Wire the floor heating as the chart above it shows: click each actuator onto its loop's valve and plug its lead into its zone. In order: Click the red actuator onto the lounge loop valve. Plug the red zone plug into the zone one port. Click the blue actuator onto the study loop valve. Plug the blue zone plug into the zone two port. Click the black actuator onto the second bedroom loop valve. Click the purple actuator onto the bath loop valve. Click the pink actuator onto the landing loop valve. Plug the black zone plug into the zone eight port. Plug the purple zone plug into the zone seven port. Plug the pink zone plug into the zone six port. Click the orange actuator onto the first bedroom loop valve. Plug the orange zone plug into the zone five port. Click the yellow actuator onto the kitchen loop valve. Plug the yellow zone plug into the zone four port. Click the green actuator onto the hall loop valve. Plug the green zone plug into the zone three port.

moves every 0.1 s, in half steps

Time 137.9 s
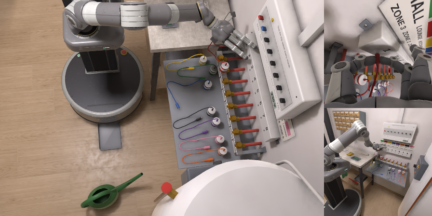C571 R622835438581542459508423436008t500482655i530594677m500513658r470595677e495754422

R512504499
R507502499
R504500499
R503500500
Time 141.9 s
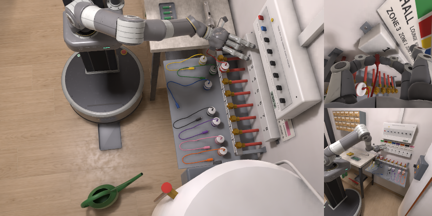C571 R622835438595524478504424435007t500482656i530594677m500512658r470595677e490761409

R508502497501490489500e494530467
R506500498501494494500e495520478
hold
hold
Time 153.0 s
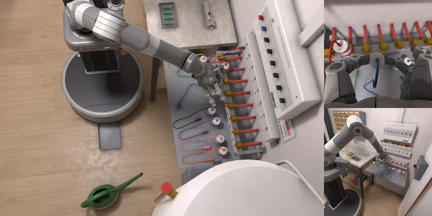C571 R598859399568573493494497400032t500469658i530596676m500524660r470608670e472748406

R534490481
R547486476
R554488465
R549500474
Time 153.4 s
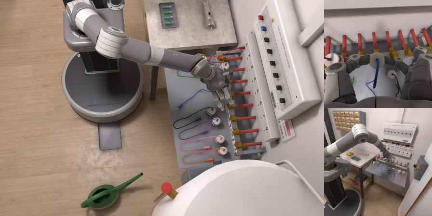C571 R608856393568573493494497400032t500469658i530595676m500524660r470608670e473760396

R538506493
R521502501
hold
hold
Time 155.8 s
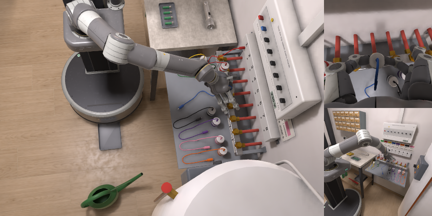C571 R614864391568573493494497400032t500469657i530594676m500524659r470608670e479768395

R497492500
R497494500
hold
hold
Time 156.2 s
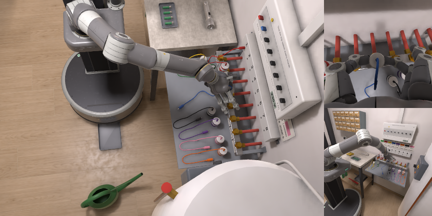C571 R614864391568573493494496400032t500468657i530594676m500524659r470608670e479767395

R497498500t500510496m500482492
R497502500t500501500m500499500
Rt500499500m500501500
Rt500498500m500502500
Rt500497499m500502499
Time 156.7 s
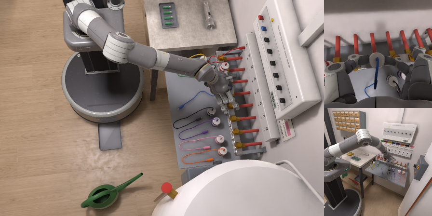C571 R614864391568573493494496400037t500466658i530594676m500526660r470608670e479767395

Rt500494502i500509496m500509501r500505497
Rt500491507i500517491m500512504r500508494
Rt500495505i500517490m500509504
Rt500500501i500516489
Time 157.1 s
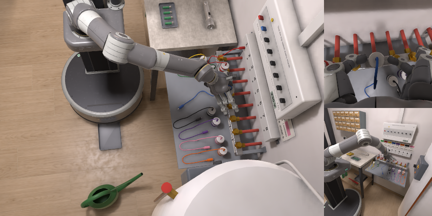C571 R613864391568573493494497400055t500458662i530609669m500536663r470612667e479767395

Ri500514489r500512490
Ri500511491
Rt500501500i500507494
Rr500505496
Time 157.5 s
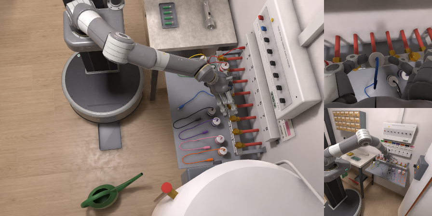C571 R613864391568573493494497400053t500461662i530623658m500537664r470621661e479767395

Rr500505496
R501500502r500503497
hold
Rr500502498
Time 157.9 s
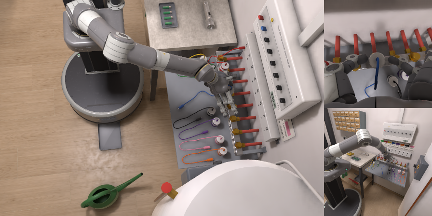C571 R614864391568573493494497400053t500461662i530624657m500537664r470622659e479767395

Rr500504496
Rr500504496
hold
R493492501t500508496m500491496r500503497
R480480503t500512496m500488496r500503497
R465464507500506500500m500489497
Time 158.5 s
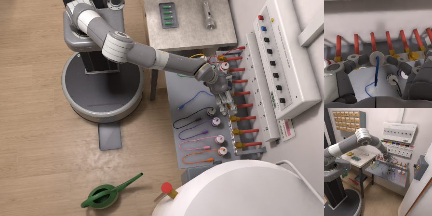C571 R612862392568573493494497400041t500466659i530624657m500530661r470621660e478765395

R451452508501516502500
R448454515500524503500m500496500
R458466518500530503500t500504500m500499499r500503497e508414601
R468476518500534503500t500506499i500497503m500495498r500501499
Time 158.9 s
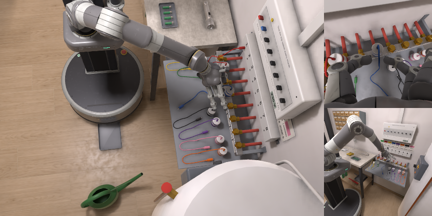C571 R602853394566573482477497403028t500473658i530624657m500524660r470621660e475746412

R468478515500538503500t500500499i500501500m500497499r500504497
R461476518501548504500t500503498i500496504m500491497r500502499
R456476522501556504500t500499501i500502499m500502502r500504496
R455484523501560504500t500499501m500504502
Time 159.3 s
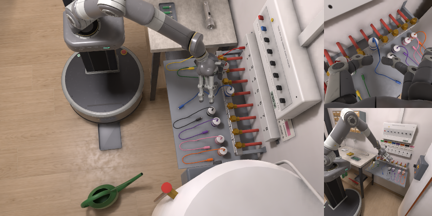C571 R593847398554575462445498417019t500476657i530623659m500518658r470622659e477736428

R455494520501562504500m500505502r500503497
R458506518501562504500r500505496
R461514518501560504500
R461526515502560503500r500503497
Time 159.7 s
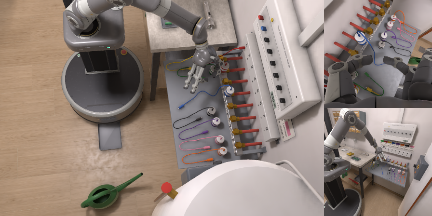C571 R583848402531576443413498450025t500475657i530624658m500523660r470624658e482736438

R460534511502562503500
R459542509502562503500
R459546509502560503500
R455552507502560503500
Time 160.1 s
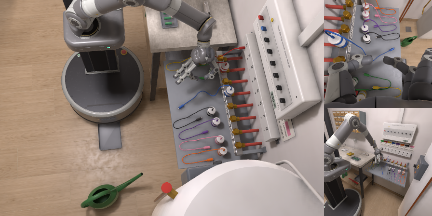C571 R573856403502578437400498494026t500474657i530624658m500523660r470625657e493743442

R454556506504562502500
R454558503504560502500
R453558502504560502500
R452558500503558500500
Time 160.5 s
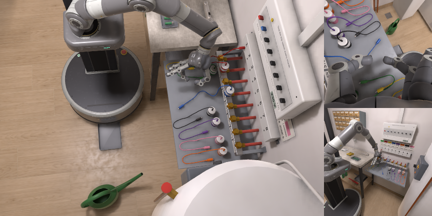C571 R564867404477579443406498534026t500474657i530624658m500523660r470625657e503752442

R456554499502552499500e527542476
R466544499503540500500e514536463
R476530499503526500500e507528464
R487514500500512500500e502514480
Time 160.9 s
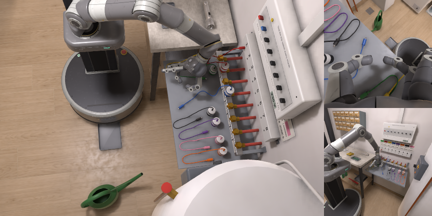C571 R554878405459580457425497566026t500474657i530624658m500523660r470625657e506760436

R496502501500504500500
R500500500
hold
hold
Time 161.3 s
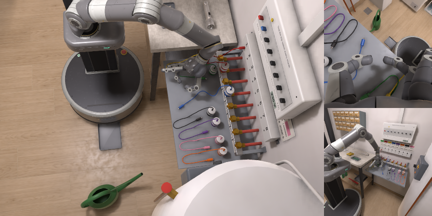C571 R554879405458580458426497568026t500474657i530624658m500523660r470625657e506761435

hold
R500508484503500498500t500499500m500501500e494506477
R504518466506500495500e491514453
R507530444m500501500e494524451
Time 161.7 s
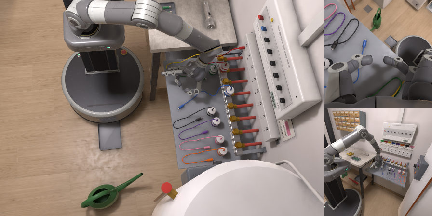C571 R554881401459582460426497568027t500474657i530624658m500524660r470625657e505762430

R508538433
R507540438497500502500
R505538448492500506500
R501536459487498510500
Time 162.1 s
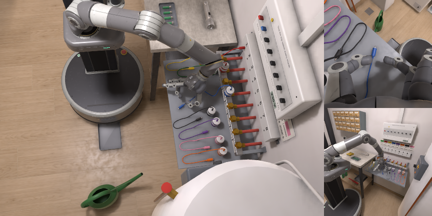C571 R556890386456579457427496568027t500474657i530624658m500524660r470625657e509772424

R497532467486498511500
R493528478486498508500
R488524484486498508500
R492522493492498506500
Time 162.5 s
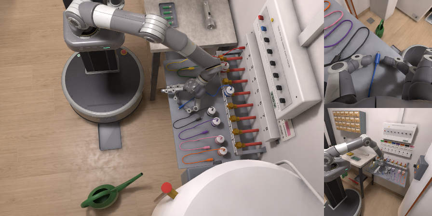C571 R554896382451571450426497567027t500474657i530624658m500524660r470627655e514781426

R498524497497500502500
R496522498r500497503
Rr500495505
Rr500494506
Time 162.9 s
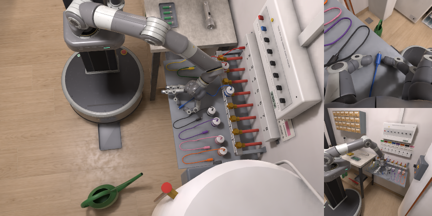C571 R554897381449571452427493568027t500474657i530624658m500524660r470629652e515784425

Rr500492507
Rt500504501m500496500r500494506
R497508502498500501500t500505501m500495500r500495504
R497508502505500506500m500495500r500496504e500518487
R496508501504498505500t500503500m500495500e497512487
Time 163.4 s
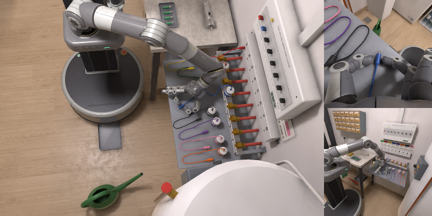C571 R554897381446571455427488568019t500477657i530624658m500520660r470624658e515787423

Rt500502501m500495500
Rt500502501m500495500
Rt500502501m500495500
Rt500503501m500495500
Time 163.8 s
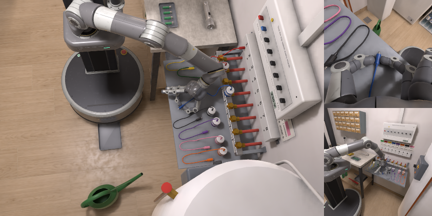C571 R554897381447571454427488567012t500480657i530624658m500515660r470623658e514787423

Rt500503501m500495500
Rt500499501m500499500
Rt500505497i500499501m500488493r500499501
Rt500513492i500496504m500478484r500496504
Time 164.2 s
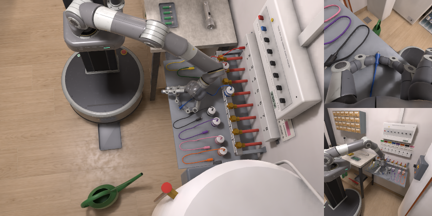C571 R554897381447571454427488567007t500481657i530623658m500512660r470623658e514787423

Rt500518489i500492507m500471478r500492507
Ri500491507r500491508
Rt500519489i500492506m500470478
Ri500492506r500490508
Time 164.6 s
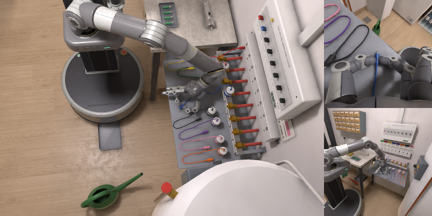C571 R554897381446571455427487567006t500482657i530614666m500511660r470621661e514787423

R498506501i500492505r500489509
R498496501
R497484502498500497500
R495470507502502493500t500519488i500495503m500470477r500490507
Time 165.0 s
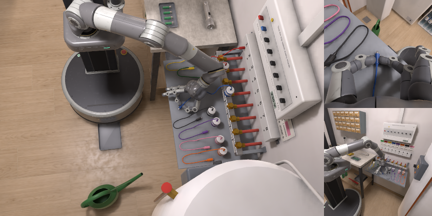C571 R553896382446571455427487567006t500482658i530606671m500511661r470614666e514785423

R494464515507502489500i500494503
R494466515510502490500t500517489i500494503m500472479r500496503
R494472515509502493500t500514491i500495503m500476483r500494503
R496484508t500511494i500493503m500481488r500494504
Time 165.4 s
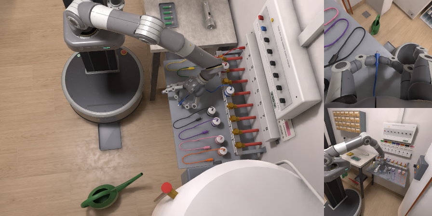C571 R552889385451578460427488567006t500482658i530599674m500511661r470606671e508775421

R498494504502500499500t500509495i500495502m500485490r500496502
R500500500i500498501r500498501
Ri500498500r500503498
hold
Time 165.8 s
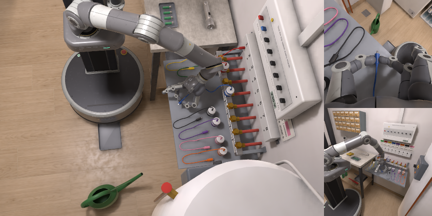C571 R552888385451578461427488567006t500482658i530595677m500511661r470598676e508774421

hold
R500486503500488500500i500501500r500506496
R502468506500474500500
R504446512500462500500t500510494m500483489
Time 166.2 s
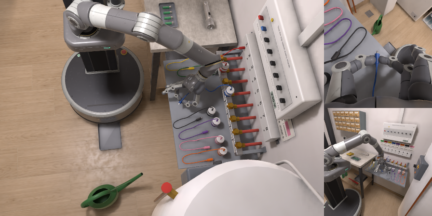C571 R552885386455578456421488560006t500482658i530594677m500511661r470604673e506770422

R508434517501450502500t500512493i500501500m500480487
R515428522503444508500t500514492m500477485
R519430528503442513500t500516490m500475482
R523432533502442519500t500518489m500472479e470458514
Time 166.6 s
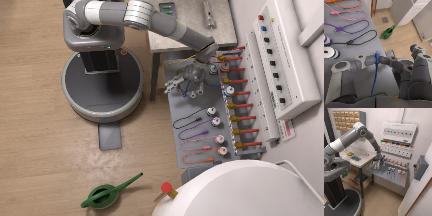C571 R555871389470577444405484527006t500482658i530595677m500511661r470603673e497755425

R524434534499444521500t500519488m500470477e473466511
R524436534497444522500
R526438536495444522500t500519487
R530440538493446521500
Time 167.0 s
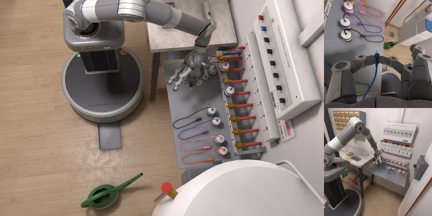C571 R562855398488573432408466480006t500482658i530595677m500511661r470603673e492747429

R533442538490446520500
R536444536486446521500
R538448536483446521500
R543450538480446520500
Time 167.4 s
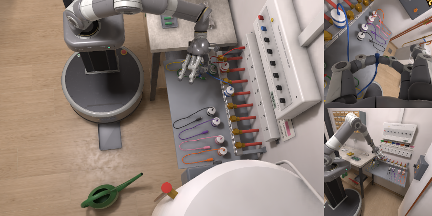C571 R571842406507565424431448449006t500482658i530595677m500511661r470603673e488742433

R544452539479448519500e492490506
R547456540475448517500
R548460536474448515500
R551464536471448512500
